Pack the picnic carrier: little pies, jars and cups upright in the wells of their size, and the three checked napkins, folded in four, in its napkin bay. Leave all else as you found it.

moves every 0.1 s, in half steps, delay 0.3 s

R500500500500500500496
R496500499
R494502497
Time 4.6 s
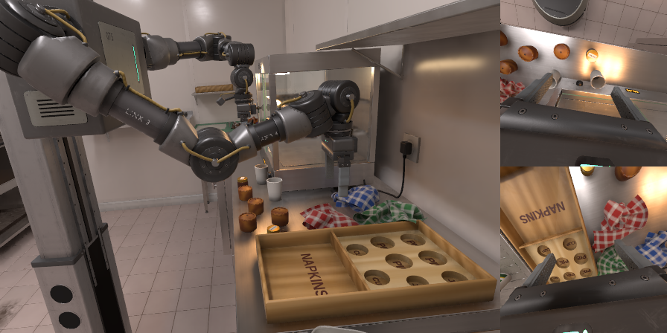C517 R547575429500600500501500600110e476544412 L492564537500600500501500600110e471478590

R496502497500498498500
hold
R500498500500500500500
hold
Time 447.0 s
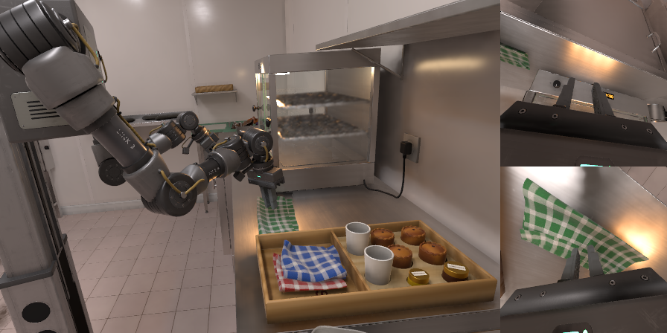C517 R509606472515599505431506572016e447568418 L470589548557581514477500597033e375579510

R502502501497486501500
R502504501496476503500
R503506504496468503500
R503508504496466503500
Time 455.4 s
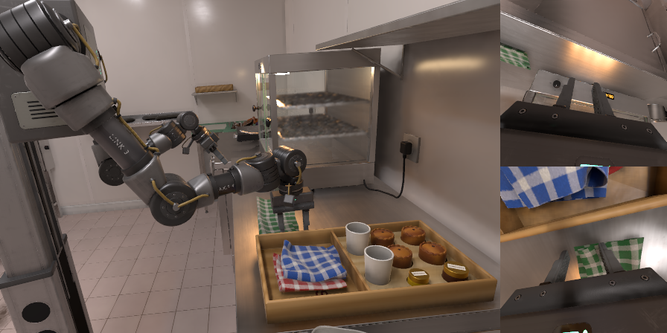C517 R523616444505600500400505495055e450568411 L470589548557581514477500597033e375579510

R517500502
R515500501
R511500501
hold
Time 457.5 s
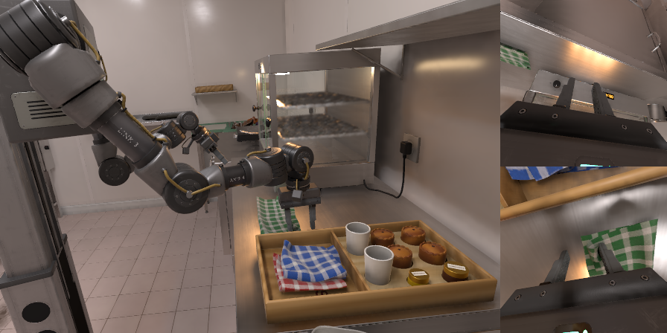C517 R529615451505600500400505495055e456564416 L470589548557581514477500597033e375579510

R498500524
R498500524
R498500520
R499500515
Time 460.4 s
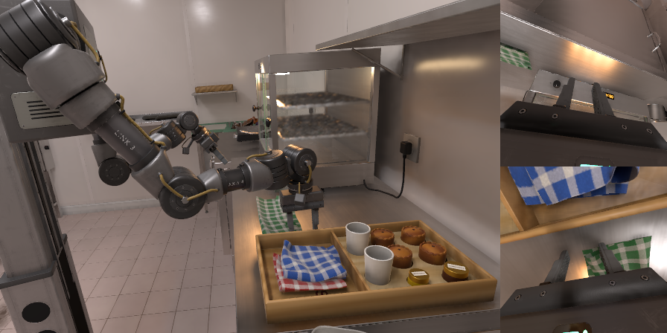C517 R529615444505600500400505495055e455565413 L470589548557581514477500597033e375579510

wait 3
R496496500
R492490502
R486484504
R483480506
R477480517
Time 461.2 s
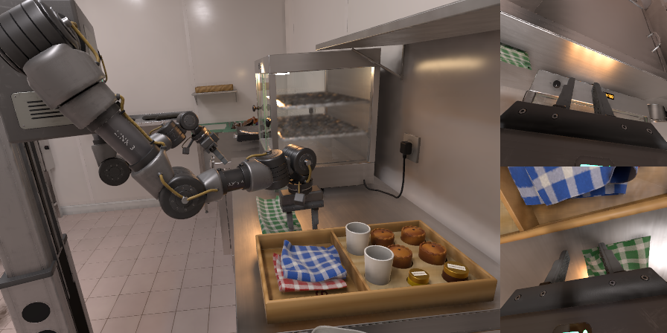C517 R529615444505600500400505495055e455565413 L470589548557581514477500597033e375579510

R472484530
R469490540
R471494544
R477498547
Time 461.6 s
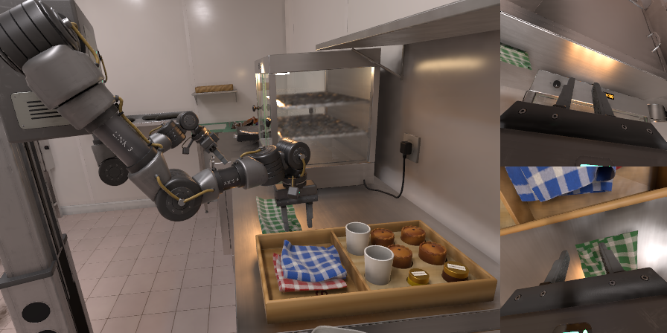C517 R526611445505600500400505495055e453566413 L470589548557581514477500597033e375579510

R484504546
R492506539
R494506531
R498504517
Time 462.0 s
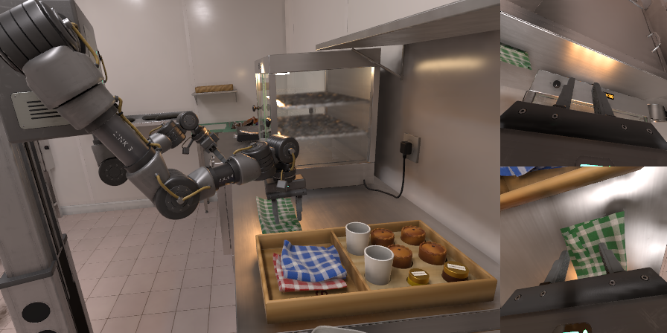C517 R520610455505600500400505495055e450567416 L470589548557581514477500597033e375579510

hold
hold
hold
hold
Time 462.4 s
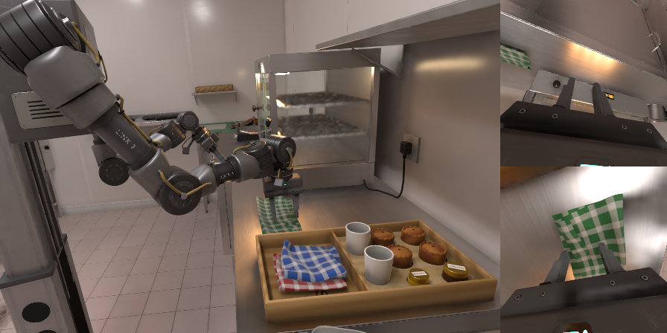C517 R519611461505600500400505495055e451566419 L470589548557581514477500597033e375579510

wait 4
R502504501
R504508500
R509512500
R512516500
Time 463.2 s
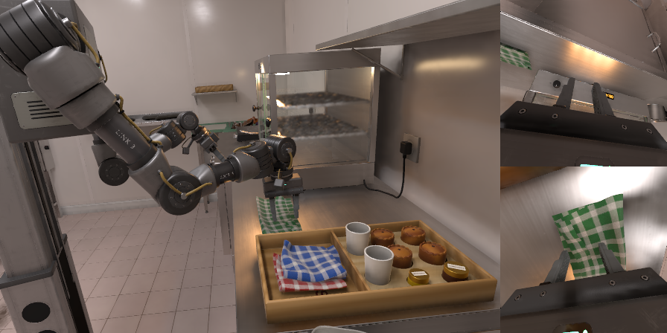C517 R519611461505600500400505495055e451566419 L470589548557581514477500597033e375579510

R515516501
R515514501
R518508501
R520502502
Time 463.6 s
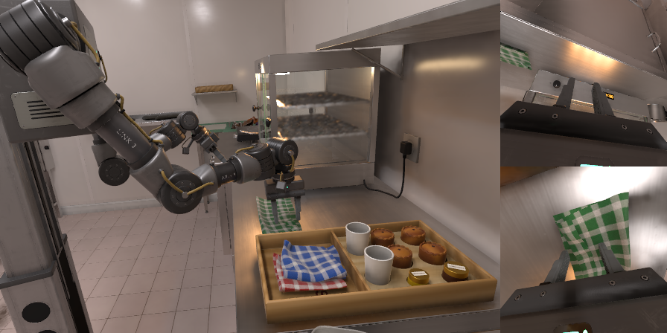C517 R520614461505600500400505495055e452565419 L470589548557581514477500597033e375579510

R522498501
R522500501
R522500501
R520498502
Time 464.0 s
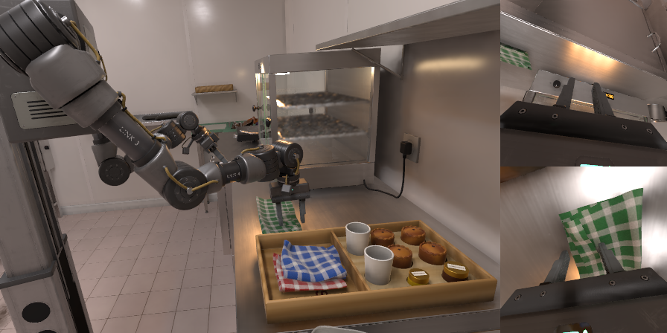C517 R523616461505600500400505495055e455563420 L470589548557581514477500597033e375579510

R520498502
R521500503
R522500501
R521498500
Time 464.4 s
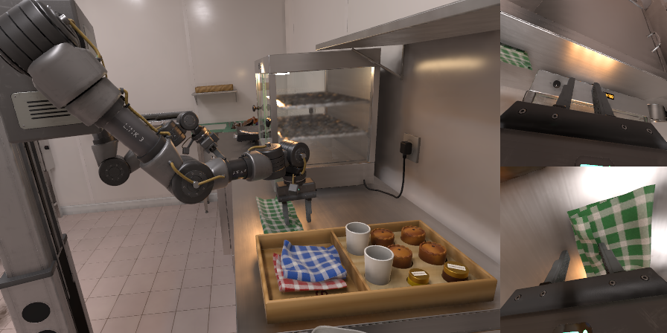C517 R528616461505600500400505495055e459560422 L470589548557581514477500597033e375579510

R516500500
R513500501
hold
hold
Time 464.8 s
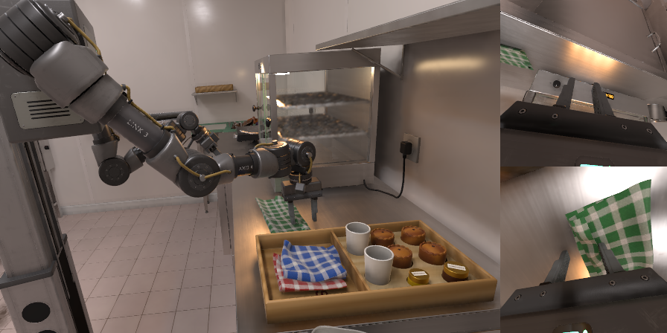C517 R533615461505600500400505495055e462557423 L470589548557581514477500597033e375579510

hold
hold
hold
hold
hold
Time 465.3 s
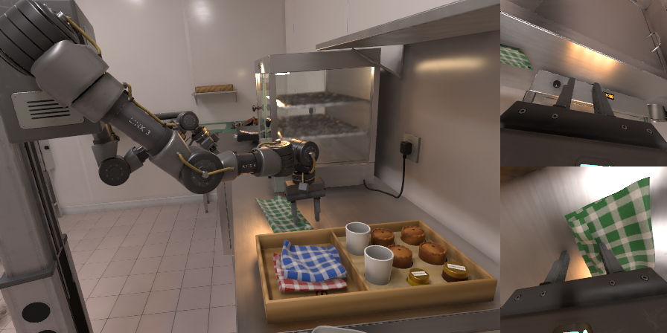C517 R535615461505600500400505495055e464556423 L470589548557581514477500597033e375579510

hold
R496496500
R491494500
R485490499
R478486499500500500494
R473478499
R471478498500500500487
R471480498500498500500
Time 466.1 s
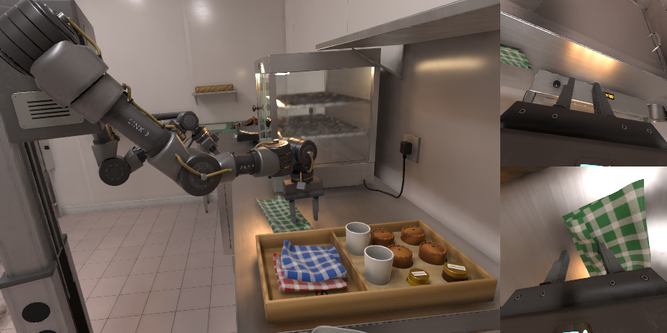C517 R533614461505600500400505495055e462557423 L470589548557581514477500597033e375579510

R469488499500496500491
R470496501500496500500
R470504500500494500491
R470506500501494498500
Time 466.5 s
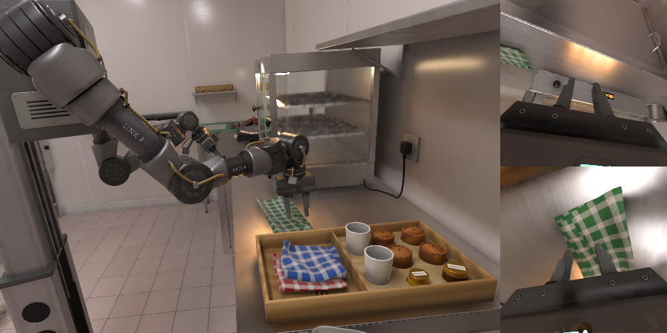C517 R527610461506600500400506494042e458561421 L470589548557581514477500597033e375579510

R472508501501494498496
R477506501498494499500
R484504500
R491502500500498500500
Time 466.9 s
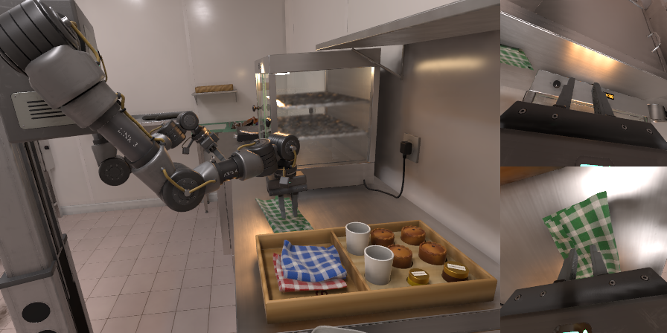C517 R521610461506600501401506490024e452565420 L470589548557581514477500597033e375579510

hold
hold
hold
hold
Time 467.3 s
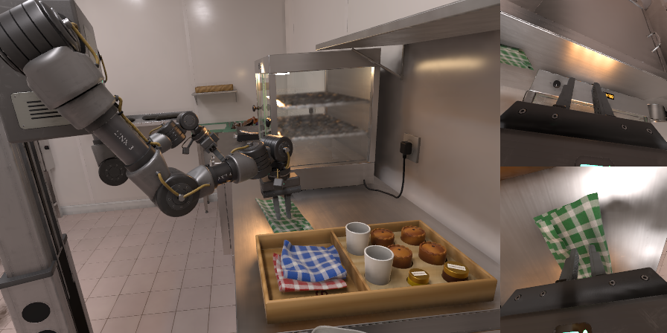C517 R517611461507600500401507487020e449567418 L470589548557581514477500597033e375579510

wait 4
R500502500
R500506500
R500510500500498500500
R500514500499498502500
R502514501499498502500
R502514501501498503500
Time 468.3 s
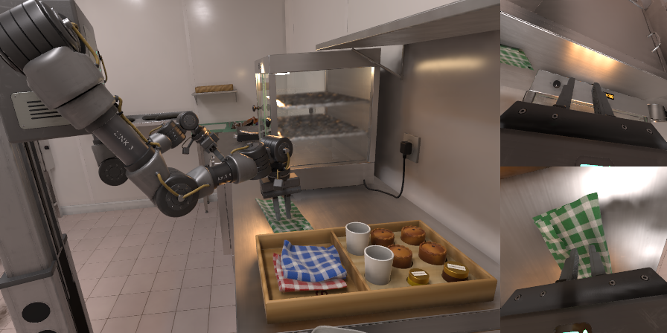C517 R517611461507600501401507487020e449567418 L470589548557581514477500597033e375579510

R502514501
R500514500500496500500
R500510500500496500500
R500508500
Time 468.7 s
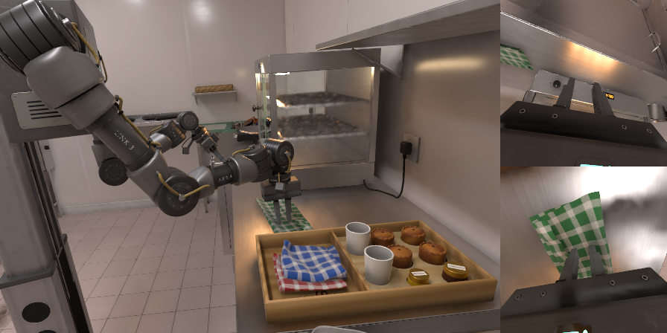C517 R518614461506600500401506486020e450566419 L470589548557581514477500597033e375579510

hold
R500506500
hold
hold
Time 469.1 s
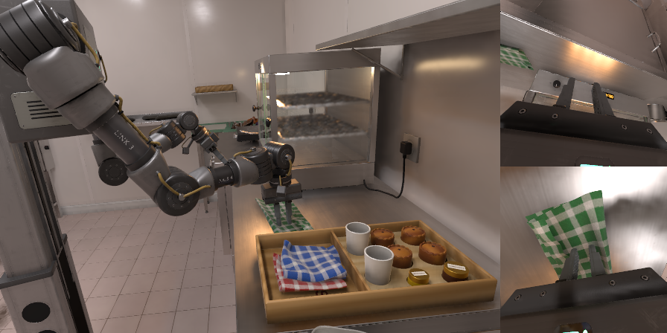C517 R518616462505600501401505484020e450566419 L470589548557581514477500597033e375579510

R500506500499502502507
R503506499499504502515
R503506499499504502500
R503506499499504502515
R501506498500504500500
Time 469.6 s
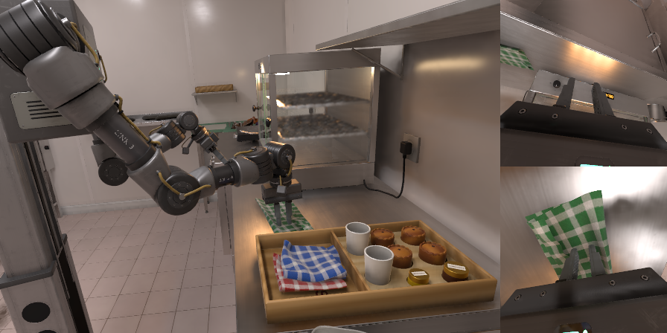C517 R518616462504600501401504484020e450566419 L470589548557581514477500597033e375579510

R501506498500504500507
R501506498500504500500
R504506497500504500508
R504506497500504500500
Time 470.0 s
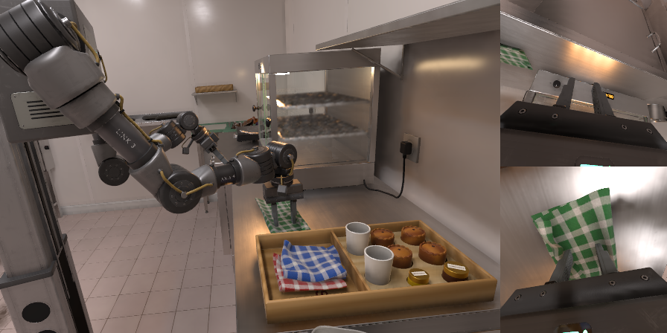C517 R518616462503600500401503487049e451565420 L470589548557581514477500597033e375579510

R502506496500504500507
R502506496500504500500
R502506496500506500508
R504506497
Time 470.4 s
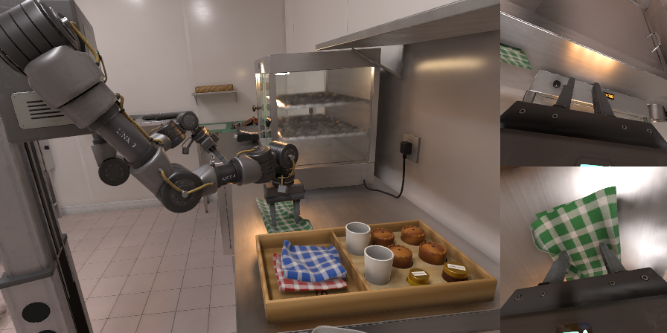C517 R519616461502600500401502489058e452565420 L470589548557581514477500597033e375579510

R503506499500504500500
hold
hold
R501504498499500497500
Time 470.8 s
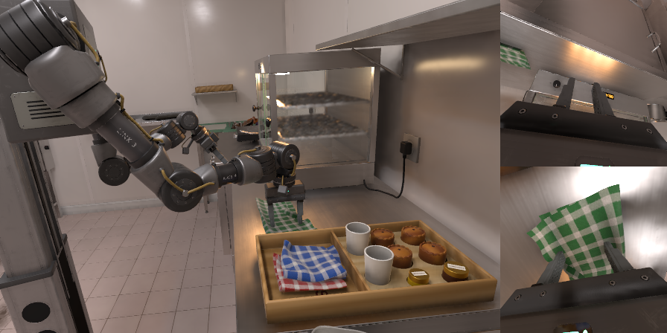C517 R519616461501600500400501493073e452565420 L470589548557581514477500597033e375579510

hold
hold
hold
hold
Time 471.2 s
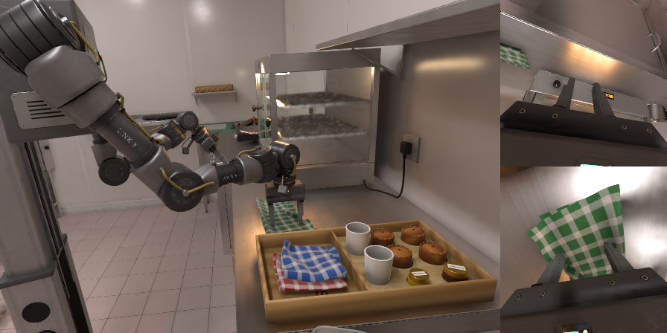C517 R519616461502600500400502493073e452565421 L470589548557581514477500597033e375579510

R501506498501502498508
R504506497501504498515
hold
R504506497498504499519
R502506496498504499500
R502506496500504500500
hold
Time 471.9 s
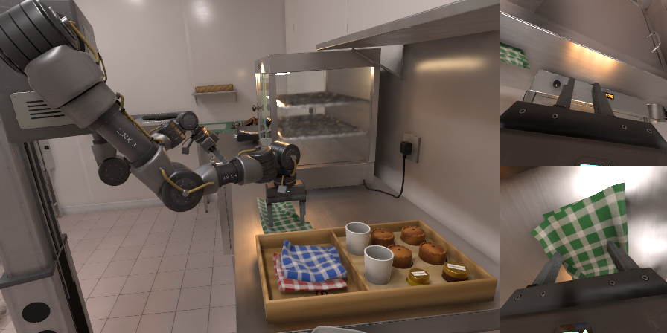C517 R520616461502600500400502495084e452565420 L470589548557581514477500597033e375579510

hold
hold
R501504498
hold
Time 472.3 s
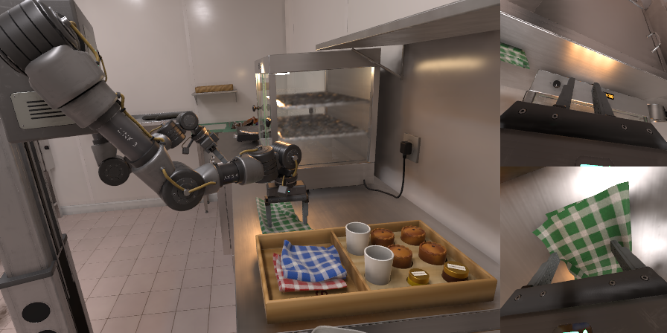C517 R520616460501600500400501497096e453564421 L470589548557581514477500597033e375579510

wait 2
R501498498499500497500
R501492498
R502482501500500496500
R498474504500500496490
R491472511499500497487
R485474519501498498465
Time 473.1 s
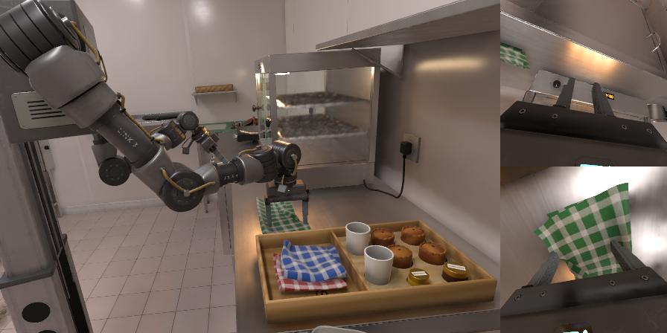C517 R520616460501600500400501497096e453565420 L470589548557581514477500597033e375579510

R479476530501496498500
R474482536499496497471
R474488538499496497500
R474496538501494498487
